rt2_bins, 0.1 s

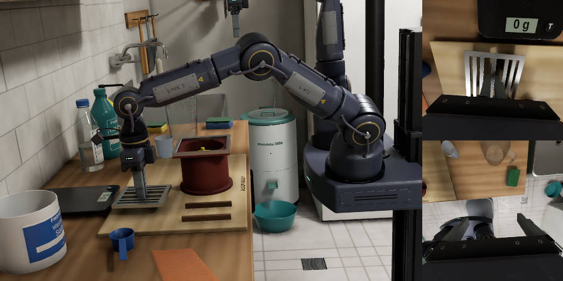R 367 -253 363, 0 0 -100, 0 -100 0, 110. L 614 354 46, 0 0 -100, -5 -100 0, 8. Base. Camera 339 1461 491, 8 -96 -28, -99 -6 -8

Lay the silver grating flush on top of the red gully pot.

0 128 128 128 128 128 128 0 128 128 146 128 127 129 255 128 128 128
